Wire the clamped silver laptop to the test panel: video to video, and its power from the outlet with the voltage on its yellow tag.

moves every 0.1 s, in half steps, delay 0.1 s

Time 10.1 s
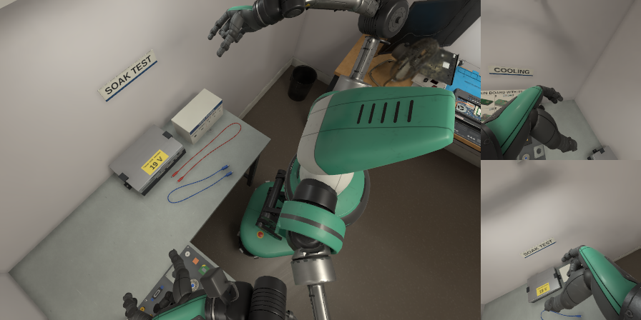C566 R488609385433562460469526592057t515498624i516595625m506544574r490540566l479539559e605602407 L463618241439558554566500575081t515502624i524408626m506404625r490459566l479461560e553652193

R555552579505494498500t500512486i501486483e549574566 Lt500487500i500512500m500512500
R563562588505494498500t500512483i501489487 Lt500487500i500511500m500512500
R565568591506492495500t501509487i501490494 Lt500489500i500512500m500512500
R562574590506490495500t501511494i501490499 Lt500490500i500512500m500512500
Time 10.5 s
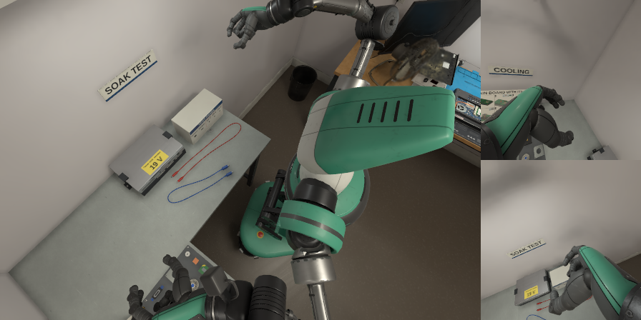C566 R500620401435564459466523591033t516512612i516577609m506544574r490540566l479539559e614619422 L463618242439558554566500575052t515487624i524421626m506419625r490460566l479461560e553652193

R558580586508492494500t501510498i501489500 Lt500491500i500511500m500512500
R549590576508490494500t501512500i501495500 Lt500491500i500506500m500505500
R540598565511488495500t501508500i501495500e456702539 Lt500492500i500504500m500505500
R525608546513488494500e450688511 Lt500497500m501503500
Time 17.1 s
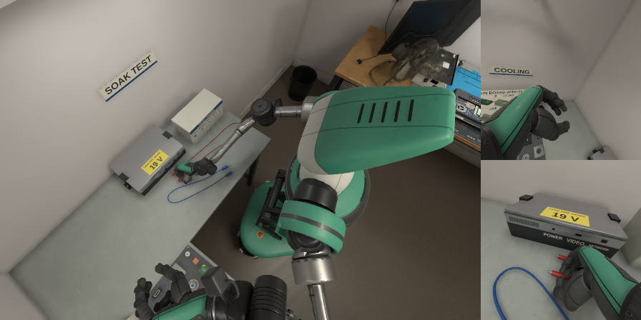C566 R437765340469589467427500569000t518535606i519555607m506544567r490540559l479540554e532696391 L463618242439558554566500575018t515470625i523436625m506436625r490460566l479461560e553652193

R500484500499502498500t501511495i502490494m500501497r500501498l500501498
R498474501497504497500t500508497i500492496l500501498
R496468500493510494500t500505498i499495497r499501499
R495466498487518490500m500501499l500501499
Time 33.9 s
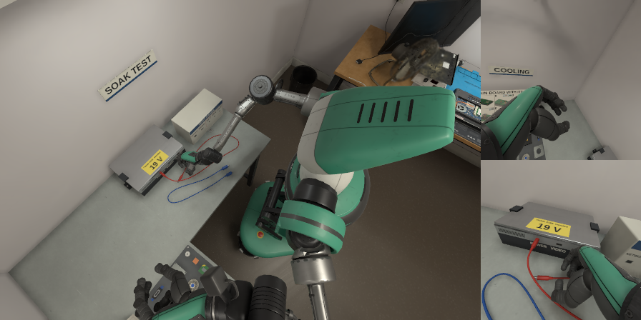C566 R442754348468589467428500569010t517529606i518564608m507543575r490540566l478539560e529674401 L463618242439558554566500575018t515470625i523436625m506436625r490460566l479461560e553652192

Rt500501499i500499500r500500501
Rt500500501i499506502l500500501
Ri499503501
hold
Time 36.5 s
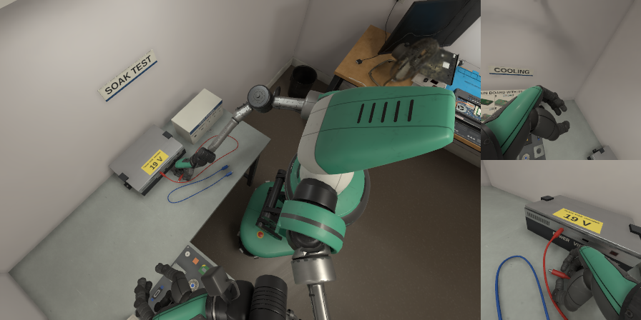C566 R436765341481589459410500543008t517531606i518563607m507544574r490540566l479539560e527681395 L463618242439558554566500575018t515470625i523436625m506436625r490460566l479461560e553652193

Rt500502501i500498501
Rt500504501i500496501
hold
R500504500t500504500i501495500
Ri501495500
Ri501495500
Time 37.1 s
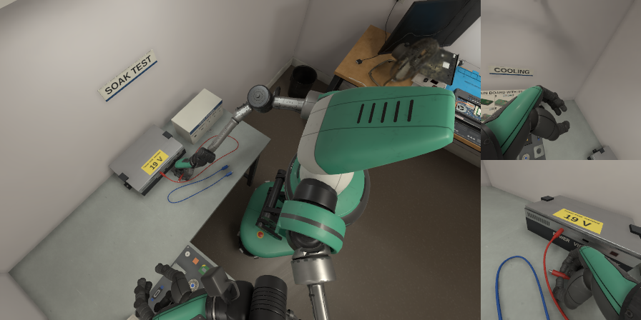C566 R436764341481589459410500543002t518535606i518559608m507544574r490540566l479539560e527681395 L463618241439558554566500575018t515470625i523436625m506436625r490460566l479461560e553652193

Rt500499499i500498499
Rt500502498i501496497m500499498r500500498l500500498
Rt500505497i501494496m500500497r500500497
Rt500506497i501494497m500500497l501500497
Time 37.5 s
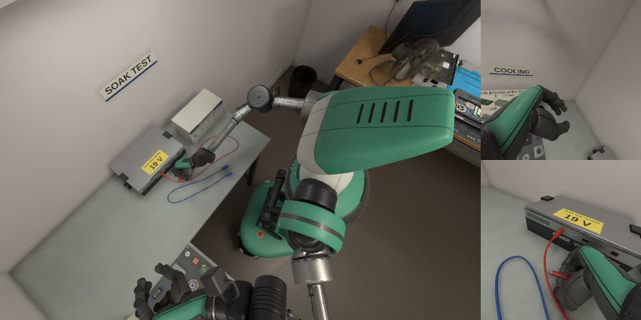C566 R436765341481589459410500543000t518534606i519556607m507544573r490540565l479539559e527681395 L463618242439558554566500575018t515470625i523436625m506436625r490460566l479461560e553652193

Rt500506498m500500497r500500497
Rm500500497r500500497l501501497
Rm500500497
Ri501494498m500500497r500500497l500500498
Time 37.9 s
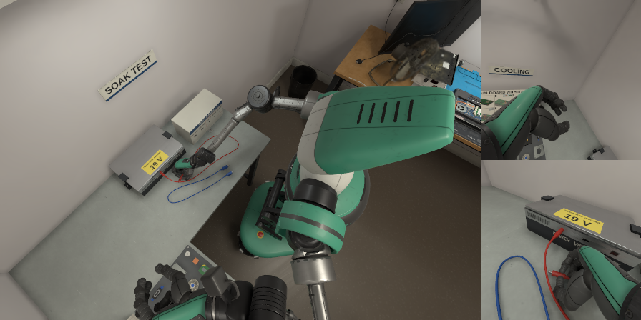C566 R436765341481589459410500543000t518535605i519556607m507544569r490540561l479540556e527681395 L463618242439558554566500575018t515470625i523436625m506436625r490460566l479461560e553652193

Rm500500497l500500498
Rt500507497i501493497m500500497r500500497l500500498 L498500501
R501498502t501510495i502490494m500500497l500501498 L495506509498504501500
R502494504t501511495m500500497r499501498l500501498 L488514518498510501500
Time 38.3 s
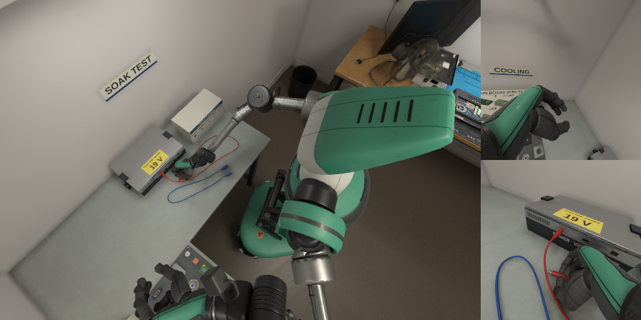C566 R436765341481589459410500543000t518535606i519556608m507544566r491540559l479540553e527681395 L463618242439558554566500575018t515470625i523436625m506436625r490460566l479461560e553652193

R506486508t501509496i500491495m500501498 L480526533495518502500
R513480514500502500500t501506497i495495498m500501498l500501499 L470538546493524503500
R521476523498508496500t502505498i495497499r500501499 L462552563491532504500
R532474532494516492500l500501499 L457562576489540505500
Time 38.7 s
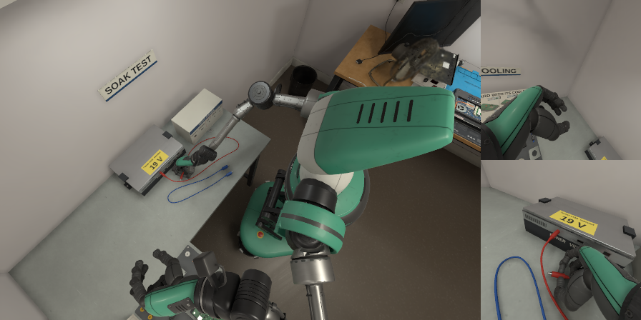C566 R438761343480589459410500544000t517535606i520555608m507545563r490541557l478541551e528679398 L458626250447560560577505564018t515470625i523436625m506436625r490460566l479461560e551654192

R541474543490526487500i500495497r500502499 L457570585487544506500
R547474551487536482500t501507497i501493496 L460576588485544507500
R552474558484546479500t501508496 L467582589485546507500
R554476561481550478500t501509495i502491495e532476547 L476586588487546506500
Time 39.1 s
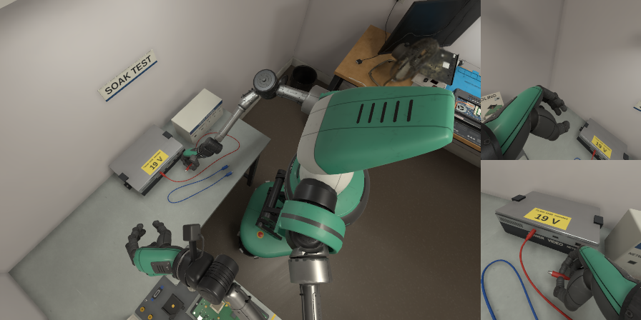C566 R447756353480588457423513562000t517535606i519555608m507545562r490543556l478542551e533674408 L450642269465565568593513535018t515470625i523436625m506436625r490460566l479461560e545655192

R554478563477552477500t501510495i502490494e536480547 L485588583487544506500
R555480565475554478500t501511494i502489493e544486548 L495590583487544506500
R556484567472554482500e551492550 L505594581487544506500
R554484568472552486500 L513594579487542506500
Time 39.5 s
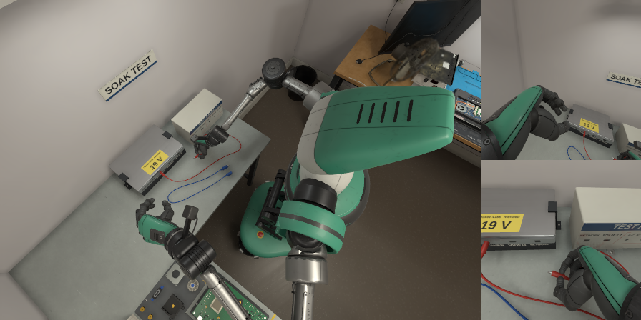C566 R459751367475583451456536582000t517535606i520555608m507545562r490543556l478542551e541670419 L448661287487570570598518500018t515470625i523436625m506436625r490460566l479461560e536656193

R552488569471552489500 L523596577487542506500
R550490568469554490500 L532596571486540504500
R551494569468554492500 L537596569488538503500
R549496570468552497500 L543596566489536505500
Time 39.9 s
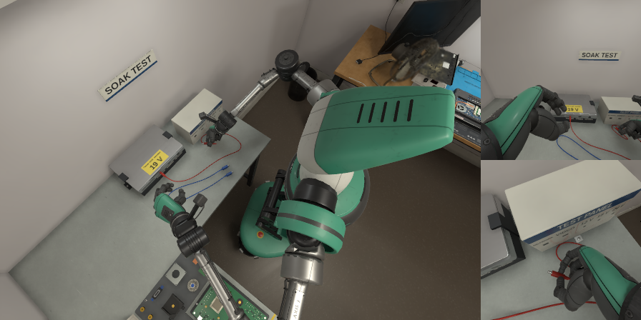C566 R469748379462575446488554583000t517535606i521555608m507545562r490543556l478542551e555670430 L454680301503576565594520472018t515470625i523436625m506436625r490460566l479461560e527658196

R549500570470552500500t501509495i500491494 L549596561489536505500
R546502569469552505500t501506497i500494496 L553594560489534505500
R546504569470552507500t501505498i500495497 L557594558491532504500
R544504568471552509500 L560594556491532504500
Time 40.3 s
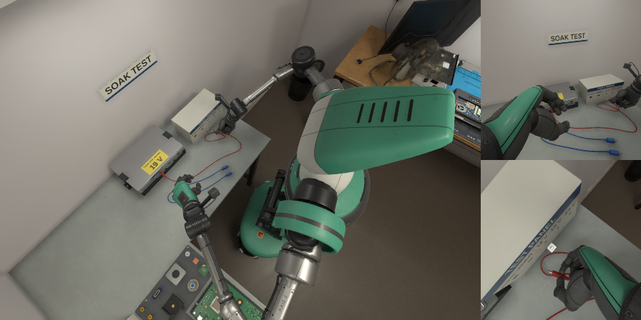C566 R479748397438561450521574564000t517535606i519555608m507545562r490543556l478542551e573671437 L466704316519582555580520444018t515470625i523436625m506436625r490460566l479461560e516662200

R538504560476546511500 L562592556491532504500
R531504550481538511500 L562592556490532502500
R522504534486526508500 L559592553490530502500
R512502523491516504500 L552590549491526504500e455542546
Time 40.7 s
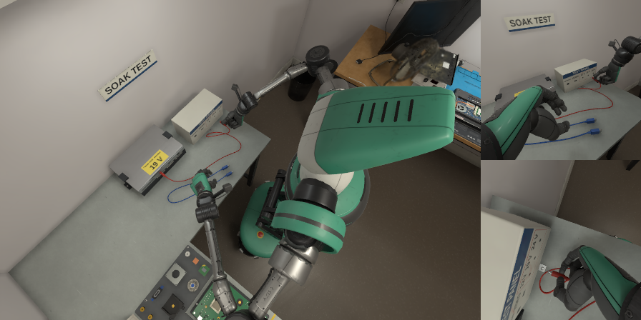C566 R486748409420548464532585541000t517535606i519555608m507545562r490543556l478542551e589672440 L480724328529585543564517425018t515470625i523436625m506436625r490460566l479461560e506672207

R507500510496508502500e507492501 L537584543493522503500e460540548
L522576539495516502500
L509564529496510502500
L496550521499506503500
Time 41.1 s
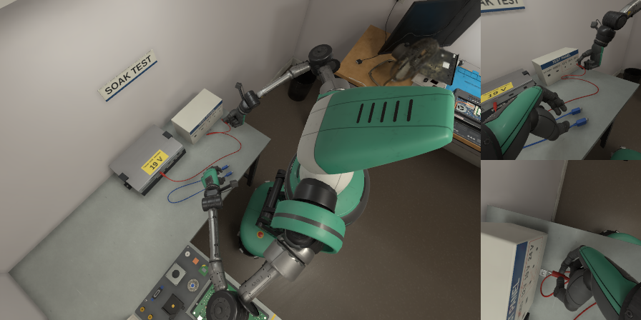C566 R487748412417546468533587538000t517535606i519555608m507545562r490543556l478542551e592671440 L488742337533588534551514415018t515470625i523436625m506436625r490460566l479461560e497681217

L493534514
R500500500 L492520508500500500500
L495508502
hold
